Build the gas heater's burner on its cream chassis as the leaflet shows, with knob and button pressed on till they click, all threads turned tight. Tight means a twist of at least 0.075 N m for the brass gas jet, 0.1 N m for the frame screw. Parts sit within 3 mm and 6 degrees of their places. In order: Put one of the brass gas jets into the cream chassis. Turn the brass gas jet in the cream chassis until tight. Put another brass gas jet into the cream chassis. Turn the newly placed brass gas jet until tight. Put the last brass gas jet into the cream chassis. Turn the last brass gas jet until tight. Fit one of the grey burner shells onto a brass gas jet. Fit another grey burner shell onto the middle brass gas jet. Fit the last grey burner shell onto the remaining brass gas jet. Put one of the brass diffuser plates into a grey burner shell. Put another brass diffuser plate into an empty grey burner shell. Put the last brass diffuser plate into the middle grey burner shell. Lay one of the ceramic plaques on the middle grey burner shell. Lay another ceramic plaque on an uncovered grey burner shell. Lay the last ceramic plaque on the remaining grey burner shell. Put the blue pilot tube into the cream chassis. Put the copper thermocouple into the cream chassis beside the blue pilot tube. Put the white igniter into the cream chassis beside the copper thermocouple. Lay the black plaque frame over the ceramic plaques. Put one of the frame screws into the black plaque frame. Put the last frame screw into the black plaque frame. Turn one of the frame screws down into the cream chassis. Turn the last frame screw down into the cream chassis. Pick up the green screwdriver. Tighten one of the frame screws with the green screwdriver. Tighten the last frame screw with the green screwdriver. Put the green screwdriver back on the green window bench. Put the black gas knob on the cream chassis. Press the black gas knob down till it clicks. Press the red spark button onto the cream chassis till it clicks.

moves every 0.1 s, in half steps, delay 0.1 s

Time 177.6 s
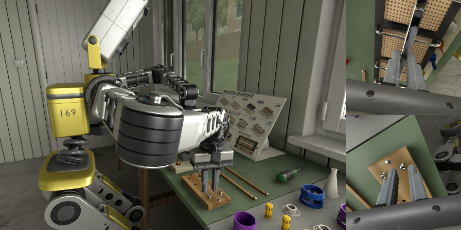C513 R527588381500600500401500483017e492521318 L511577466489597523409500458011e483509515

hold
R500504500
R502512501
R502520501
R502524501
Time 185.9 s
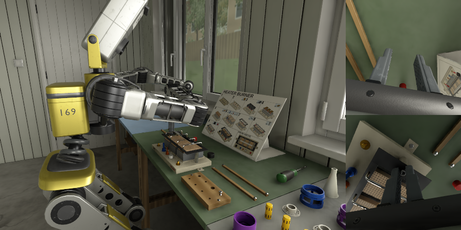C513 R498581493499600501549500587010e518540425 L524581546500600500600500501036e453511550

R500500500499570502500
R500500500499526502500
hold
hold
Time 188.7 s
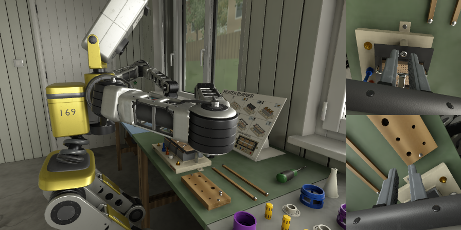C513 R528575409500600500401500489018e517527338 L498578493500600500596500529017e455501547

R532532405498410499500
R528536416500418500500
R521538440500436500500
R512536468498458499500
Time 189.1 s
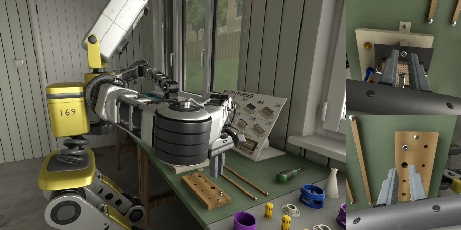C513 R535582389500600500427500432018e503524324 L498578493500600500596500529017e455501547

R504526489498478499500
R501514496500492500500
hold
hold
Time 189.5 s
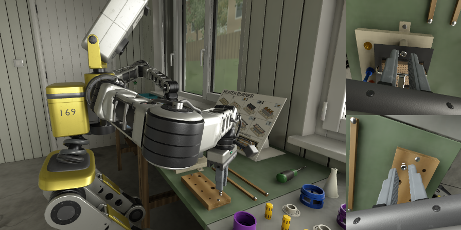C513 R536588385500600500442500418018e500524323 L498578493500600500596500529017e455501547

R499498502
hold
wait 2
R499498502
hold
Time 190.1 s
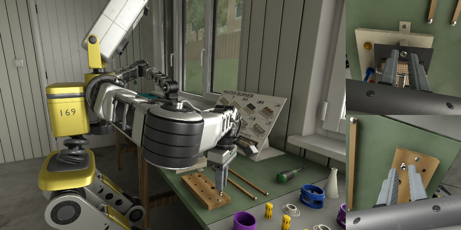C513 R536588385500600500442500418018e500524323 L498578493500600500596500529017e455501547

hold
hold
R500510500 L501506498500498500500
R500522500 L500512500498496499500
R500526500 L500514500497496501500
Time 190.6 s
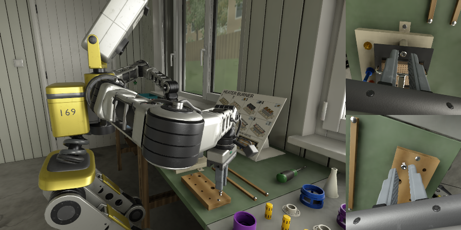C513 R536588385500600500442500418018e500524323 L498578493500600500595500530017e455501547

R500522500 L500514500499496502500
hold
hold
R500500500
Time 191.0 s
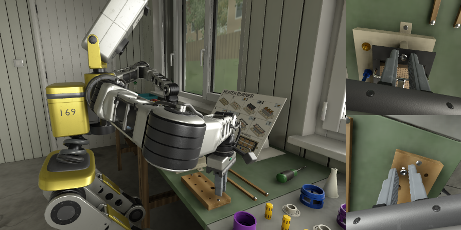C513 R536592385500600500442500418018e501525323 L498581493499600500595501532017e456503547

hold
L500500500
hold
R501500498
R501502498
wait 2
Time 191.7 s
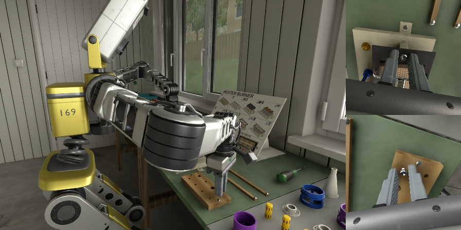C513 R536593385500600500442500418018e501525323 L498581493500600500595501532017e456503547

hold
R500500500500500500483 L500500500500498500483
hold
hold
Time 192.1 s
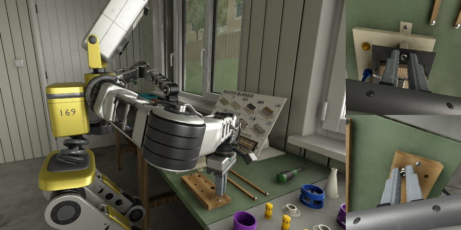C513 R536593385500600500442500418010e501525323 L498581493500600500594501533010e456503547

hold
R500486500500498500500 L500500500500528500500
R500460500500496500500 L500500500500574500500
R495440518500482500500 L500500500501608498500
